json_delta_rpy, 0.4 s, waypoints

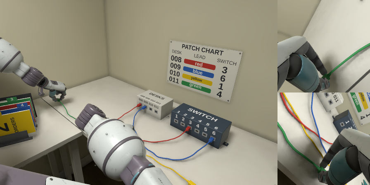R 521 101 32, 20 -38 -90, 93 35 5, 0, tips 19 42 153, 25 71 155, 9 54 83. L 328 733 46, -5 42 -90, -98 -21 -5, 1, tips 20 -43 153, 24 -73 155, 9 -54 82. Base. Camera 246 -437 611, 45 78 -44, 87 -50 1

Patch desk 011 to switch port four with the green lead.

{"right": {"position": {"x": 8.7, "y": -5.0, "z": 50.0}, "rotation": {"roll": 0.3, "pitch": 0.2, "yaw": 8.7}, "thumb": {"thumb_x": 3.0, "thumb_y": 8.3, "thumb_z": -2.0}, "index": {"index_x": 0.7, "index_y": -7.7, "index_z": -2.9}, "middle": {"middle_x": 0.0, "middle_y": 0.5, "middle_z": -3.6}}, "left": {"position": {"x": 38.4, "y": -33.6, "z": 70.0}, "rotation": {"roll": -0.2, "pitch": 0.2, "yaw": -10.3}, "grip": 0.00, "thumb": {"thumb_x": 2.1, "thumb_y": -8.9, "thumb_z": -2.8}, "index": {"index_x": 0.8, "index_y": 6.1, "index_z": -1.8}, "middle": {"middle_x": 0.0, "middle_y": -1.0, "middle_z": -3.6}}}
